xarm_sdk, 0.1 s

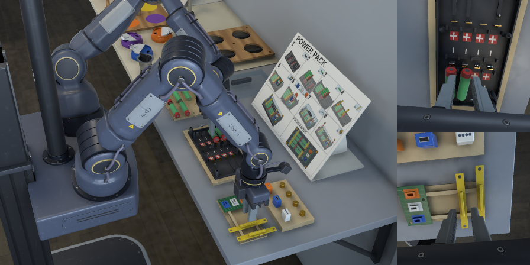R 406 -359 67, 0 0 -100, -2 -100 0, 22. L 470 9 57, 0 0 -100, -100 1 0, 25. Base. Camera -120 -1261 1169, 30 72 -63, 93 -37 2
right.set_servo_cartesian([405.7, -358.8, 67.0, -179.9, -0.1, -1.0])
right.set_gripper_position(166)
left.set_servo_cartesian([470.4, 9.1, 57.2, -179.9, -0.1, -90.8])
left.set_gripper_position(195)
base.move(0.0, 0.0, 0.0)

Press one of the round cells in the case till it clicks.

right.set_servo_cartesian([405.6, -358.7, 66.9, -179.9, -0.1, -1.0])
left.set_servo_cartesian([481.1, 8.8, 56.5, -179.9, -0.2, -90.8])
left.set_gripper_position(2)
base.move(0.0, -0.2, 0.0)
